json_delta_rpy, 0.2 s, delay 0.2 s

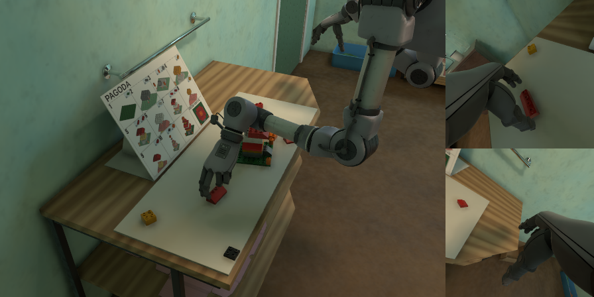R 401 -303 993, 1 -10 -100, 100 1 1, 96, tips 15 -12 123, 26 105 124, 5 106 125, -16 106 122, -40 102 103. L 340 430 815, 0 0 -100, 12 -99 0, 84, tips 15 3 124, 25 -96 125, 5 -97 125, -11 -40 66, -27 -38 60. Base. Camera -239 1089 1583, 52 -62 -59, -77 -64 0

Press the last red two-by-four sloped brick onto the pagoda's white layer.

{"left": {"position": {"x": 0.0, "y": 0.0, "z": -5.5}, "grip": 0.87, "thumb": {"thumb_x": 0.0, "thumb_y": -1.5, "thumb_z": 0.0}, "index": {"index_x": -0.1, "index_y": 1.0, "index_z": 0.0}, "middle": {"middle_x": 0.0, "middle_y": 1.6, "middle_z": 0.0}}}
